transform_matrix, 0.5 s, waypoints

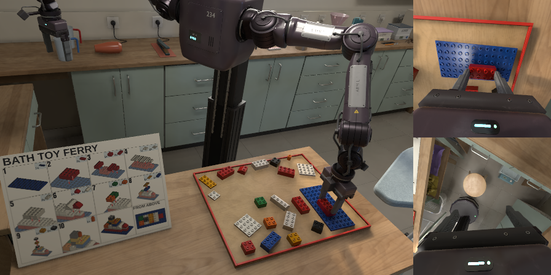R 512 -370 362, 0 0 -100, 0 -100 0, 110. L 210 641 51, 0 0 -100, 58 82 0, 57. Base. Camera 1053 685 779, -68 -46 -57, -60 79 8
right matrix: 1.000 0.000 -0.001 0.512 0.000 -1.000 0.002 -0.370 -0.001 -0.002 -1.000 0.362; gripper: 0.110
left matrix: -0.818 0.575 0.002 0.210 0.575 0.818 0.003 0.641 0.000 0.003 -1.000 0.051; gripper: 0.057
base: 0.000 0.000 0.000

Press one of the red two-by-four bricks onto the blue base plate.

right matrix: 1.000 0.000 -0.001 0.512 0.000 -1.000 0.002 -0.372 -0.001 -0.002 -1.000 0.361
left matrix: -0.819 0.574 -0.001 0.210 0.574 0.819 0.002 0.639 0.002 0.001 -1.000 0.034; gripper: 0.051
base: 0.000 0.000 -0.001
